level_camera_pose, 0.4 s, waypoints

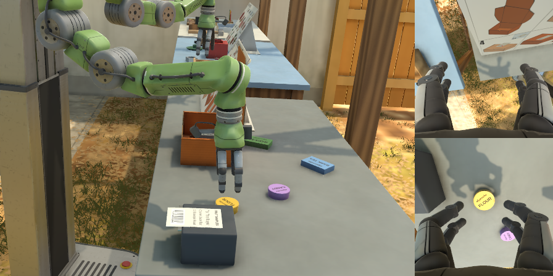R 81 498 1035, 7 100 0, -3 0 100, 72, tips 18 -44 147, 18 44 146, -18 44 146, -18 -44 147. L 14 372 2020, 0 100 0, -17 0 -99, 126, tips 18 74 147, 18 -74 147, -18 -74 147, -18 74 147. Base. Camera 1384, 2 36 93, 100 -6 0
R520624509507600500497500600072t500500500i500500500m500500500r500500500 L503593755500600500483500401126t500500500i500500500m500500500r500500500 B500500500

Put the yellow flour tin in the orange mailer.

R521642509507600500498500600072i500501500m500501500
